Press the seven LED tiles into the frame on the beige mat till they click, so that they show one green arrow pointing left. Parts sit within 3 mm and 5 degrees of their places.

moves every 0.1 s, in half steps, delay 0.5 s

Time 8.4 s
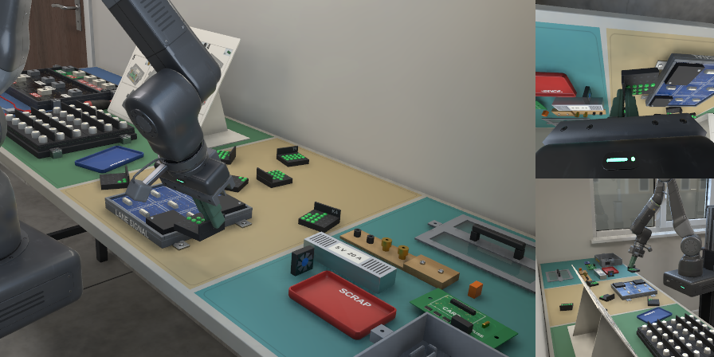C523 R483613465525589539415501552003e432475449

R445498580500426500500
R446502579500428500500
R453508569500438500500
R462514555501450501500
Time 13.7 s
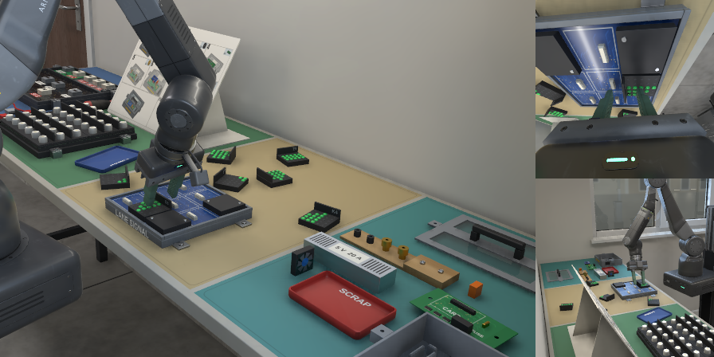C523 R456623503475588541426510434042e439482473

R545490619504538507500
R546494623503540508500
R546496626503540506500
R546500626501540504500
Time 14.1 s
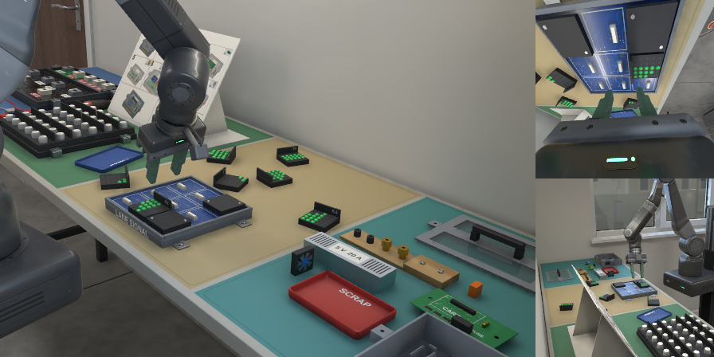C523 R459613511479588543420510441042e431478472

R546502626501542504500
R546504623501542504500
R545508619503540503500
R543514612503536503500
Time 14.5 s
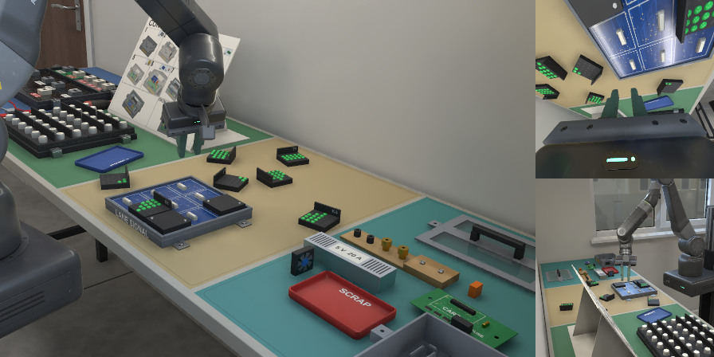C523 R469611537487586549406505466022e433483483

R538522598501532501500
R525532565501522501500
R513536533501512499500
R506530511501506499500
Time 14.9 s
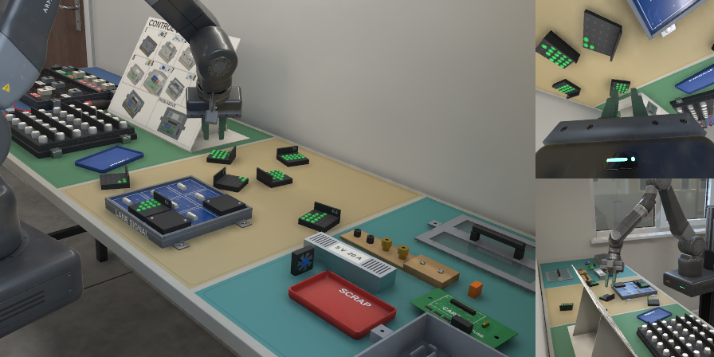C523 R479612565499586552400502496022e434491498

R501520501
R500510497
R500502497
hold
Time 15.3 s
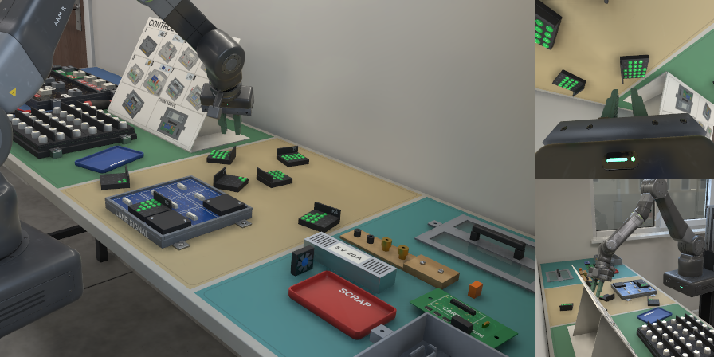C523 R486618583508585551401500516022e436500509

hold
hold
R500512497
R500526497
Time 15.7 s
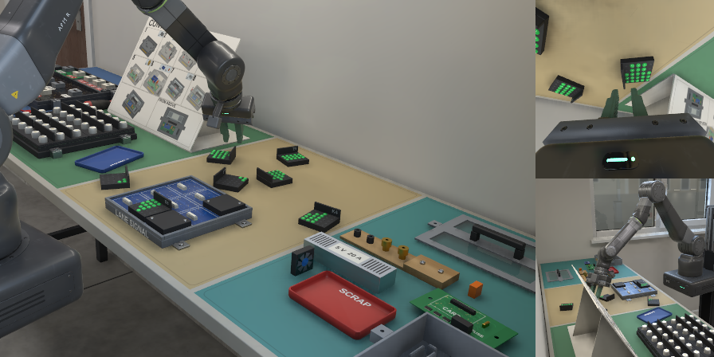C523 R487622584509585552402500518022e437501511

R501532499
R500526500500500500478
R499516499
R497508497
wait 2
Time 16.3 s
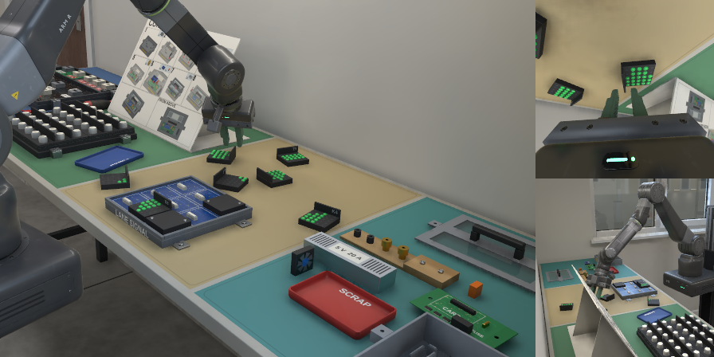C523 R487626584509585552402500517022e438504513

hold
R499486499
R499468496
R494446483500494500500
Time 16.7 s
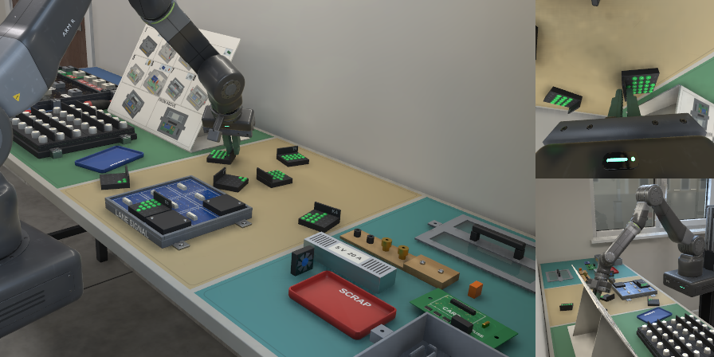C523 R487629584510585552402500517003e439506514

R490434465500486500500
R483438435500476500500
R476454405500466500500
R471468385500458500500
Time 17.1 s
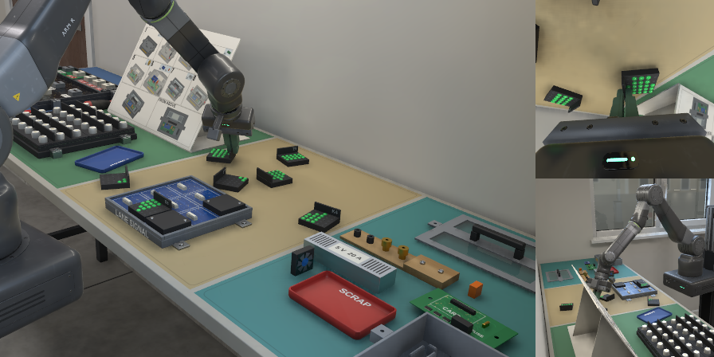C523 R487626584509585552402500517003e438504512

R466478375499454501500
R464486370499452501500
R464492367499452501500
R464496367499452501500
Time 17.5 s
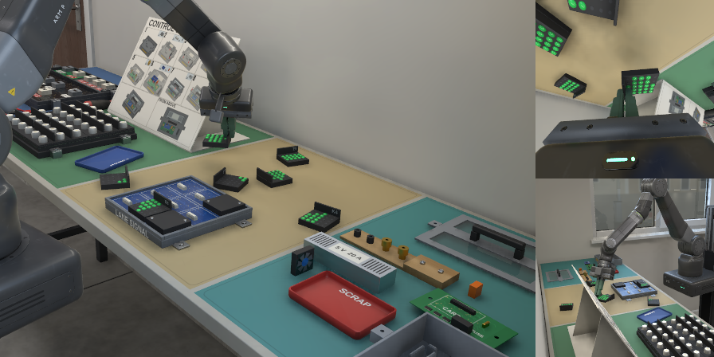C523 R483614570501585552400501500003e436493500

R467500370500452500500
R468508383500456500500
R472514404499464501500
R482520436499476501500
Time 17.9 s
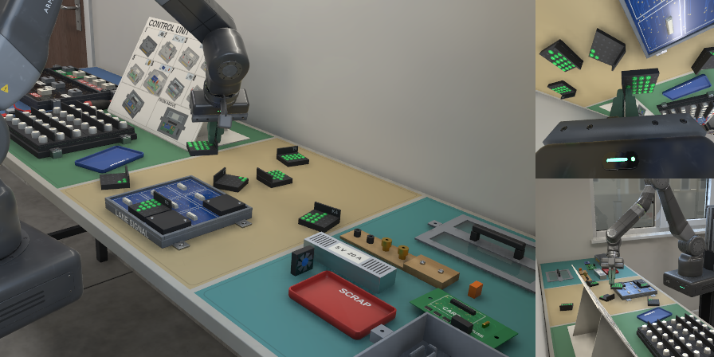C523 R476610542483585549406501466003e437485485

R490524467499488501500
R494520486
R497514494499498499500
R499506499
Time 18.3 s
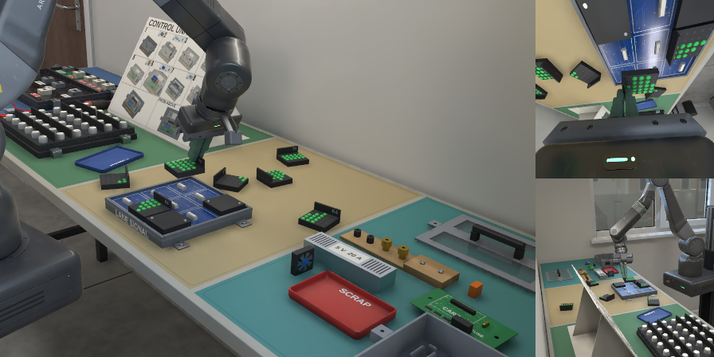C523 R469612518468585542421501438003e440483476

hold
hold
hold
R499510499
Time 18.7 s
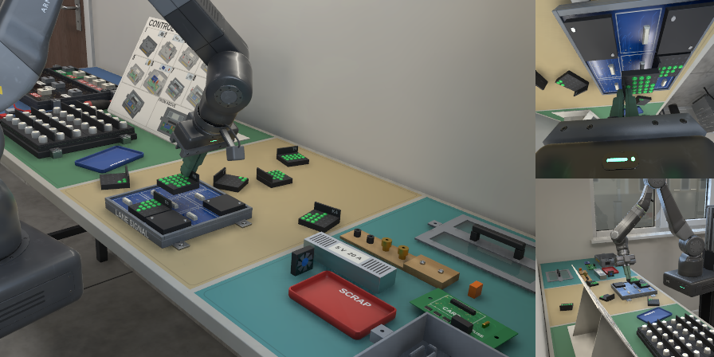C523 R468616513465585539425500434003e443485476

R499520499
R499526499
R497524500
R497520500
R499514499
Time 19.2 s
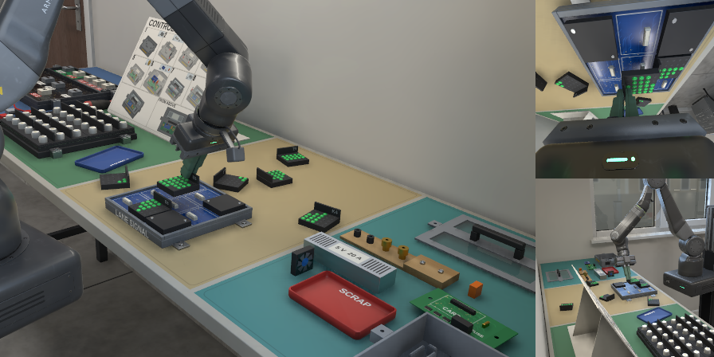C523 R468617513466585539425500434003e444485477

R499512499
R499508499
hold
hold
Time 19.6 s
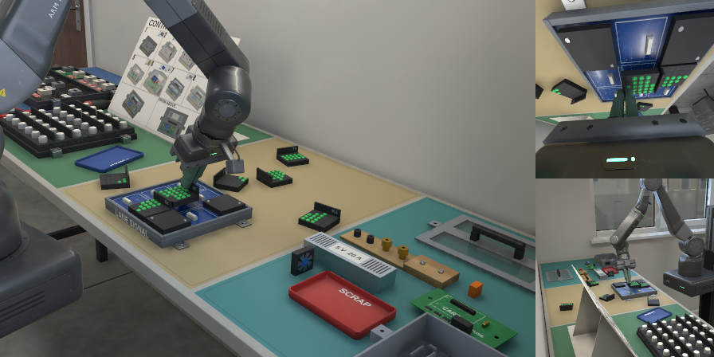C523 R468622513465585539425500434003e447488478

R497502500500500500539
hold
hold
hold
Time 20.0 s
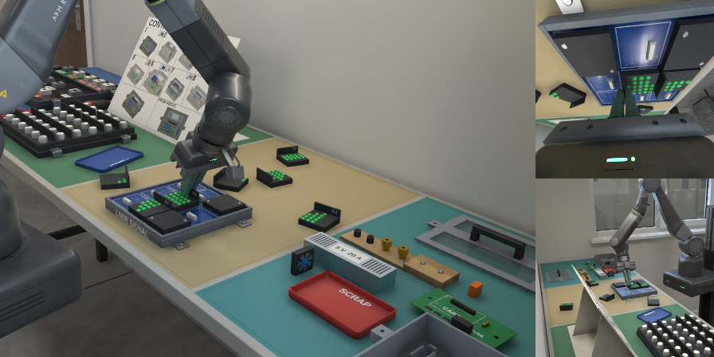C523 R468624513465585539425500434003e449490480

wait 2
R499498499
hold
R500496500504500496500
R500494500511500486500
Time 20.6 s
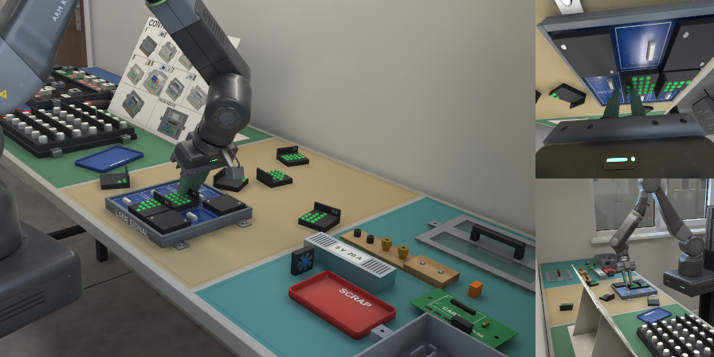C523 R468625513465585539425500434039e449490480

R500500500513500484500
R497514500
R497522503
R497526506
R497528506
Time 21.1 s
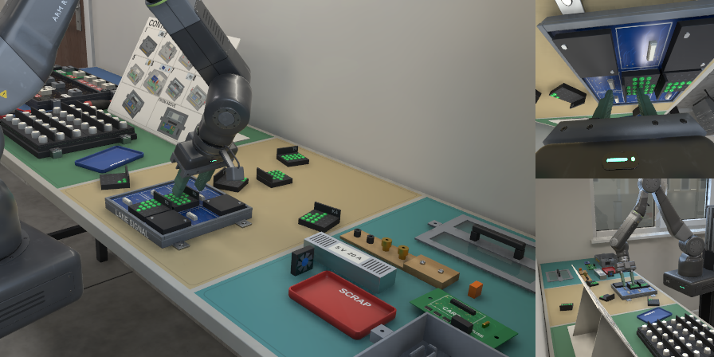C523 R468625513467585541425504434042e448489479

hold
hold
R497498503
R500470500
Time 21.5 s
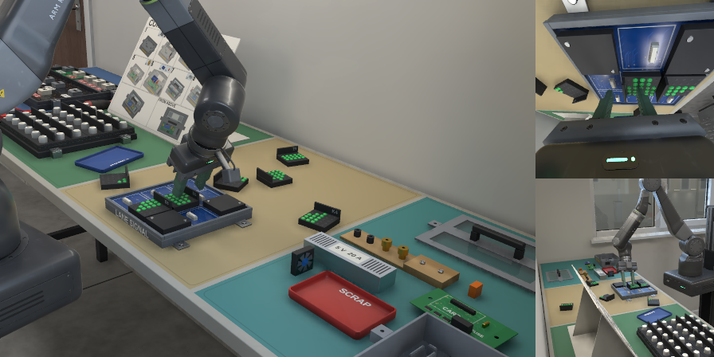C523 R468625513471585545425510434041e449489478

R503450503
R507448507500502497480
R521460524500504500500
R537472540499504501500
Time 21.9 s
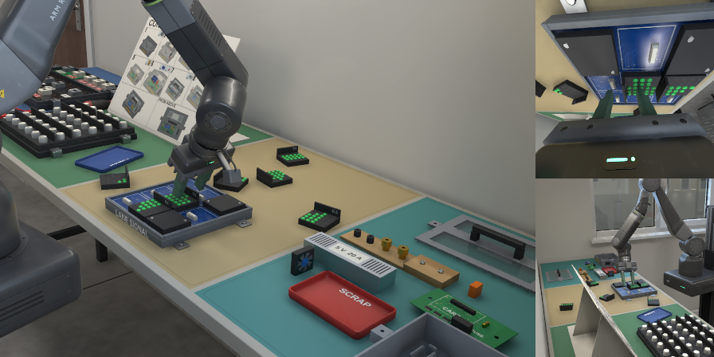C523 R468625513470585544425508434041e449489478

R555482555497504503500
R568488568496506504500
R573494577496508504500
R576500579496508504500
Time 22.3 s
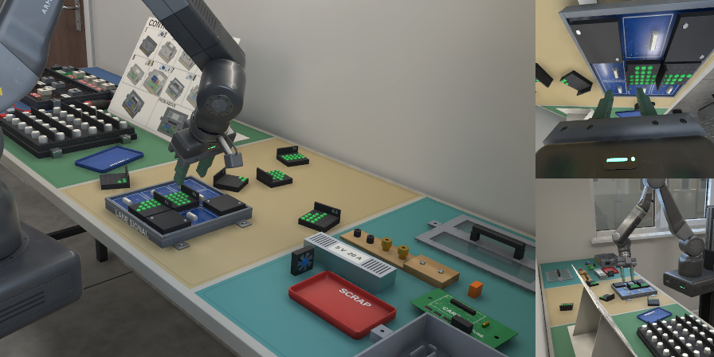C523 R470616515472585545425510435042e442484475

R575504578497508503500
R569508572497508503500
R556514560497508503500
R542522545499506501500
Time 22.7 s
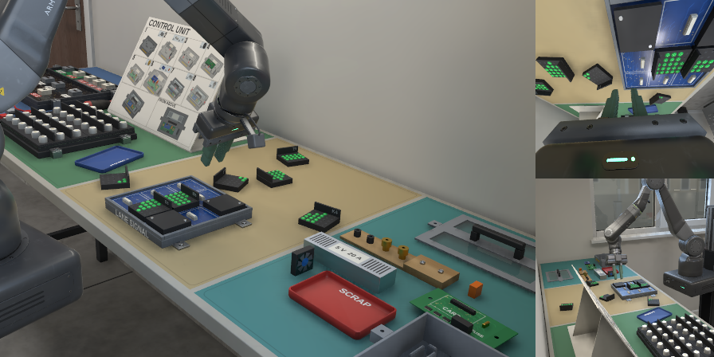C523 R483612528471585543422506437022e447489482

R525528528
R513532513
R503526503500500500500
R500516500
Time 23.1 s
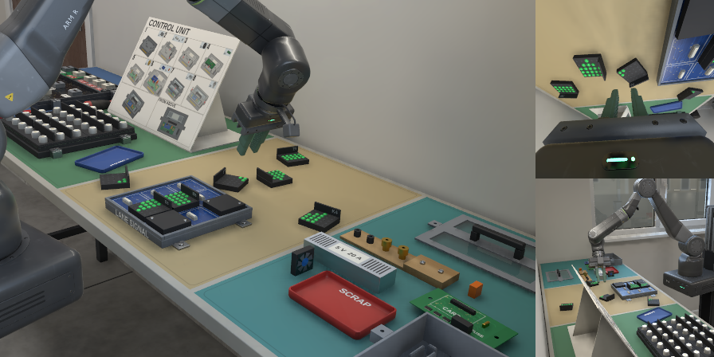C523 R499614545471586542419501442022e455500491

R497506500
hold
hold
hold
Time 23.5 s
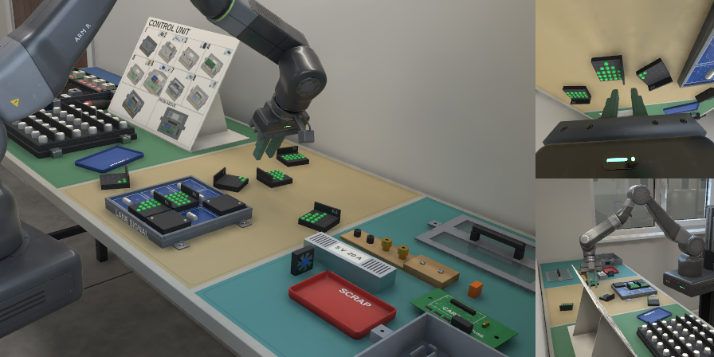C523 R504620550471586542417500444022e460506495

R499514499
R499526499
R499530499
R500526500501502499478
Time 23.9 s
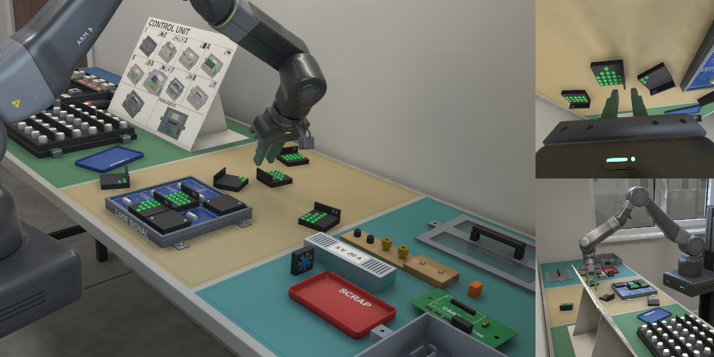C523 R504622550471586542418500443022e460507495

R499518499
R497510500500500500500
R497502500
hold
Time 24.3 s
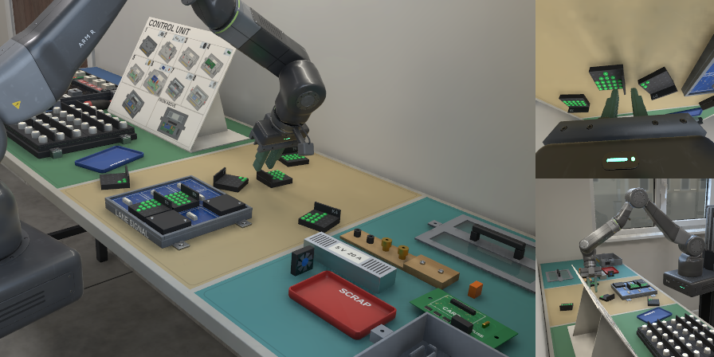C523 R504627550471586542418500443022e462509497

hold
R497484500
R496468499500496500500
R490448493500482500500
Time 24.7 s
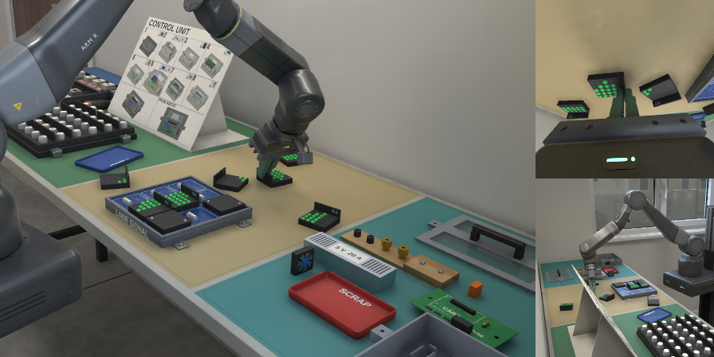C523 R504630550471586543417500444003e463511497

R483438489500466500500
R472446483500446500500
R463462477500428500500
R462474476500422500500
R462482476499420501500
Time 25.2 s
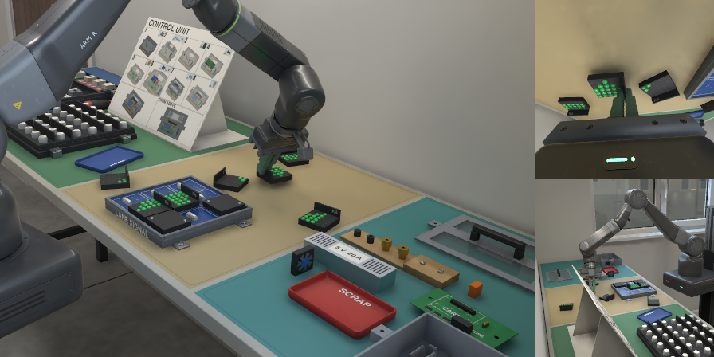C523 R504625550470586542419500441003e461508496

R460486474499420501500
R460490474500420500500
R460492474500420500500
R460492474500420500500
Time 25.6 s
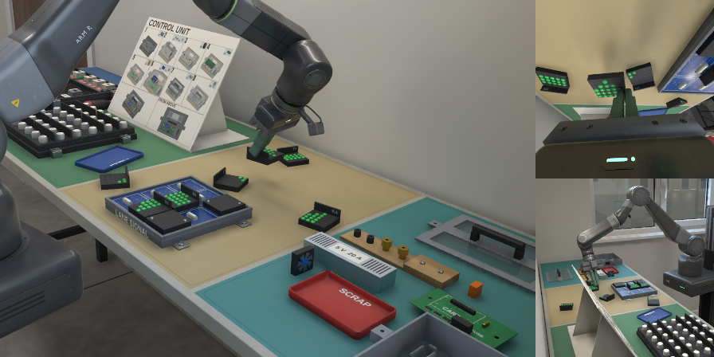C523 R498615546455586525452501412003e458507497

R462492476500422500500
R462494476500422500500
R460496474500420500500
R460496474499420499500
